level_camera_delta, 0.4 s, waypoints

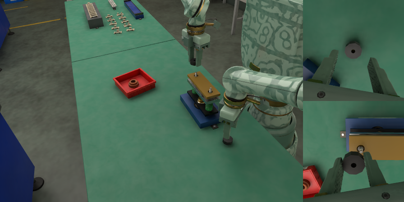R 131 489 850, 0 100 0, 51 0 -86, 35. L 220 619 589, 1 100 0, -60 1 -80, 52. Base. Camera 687, -5 62 78, 100 8 0

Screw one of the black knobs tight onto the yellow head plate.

R505512484499485501490 L499505501500499500500 B500500500
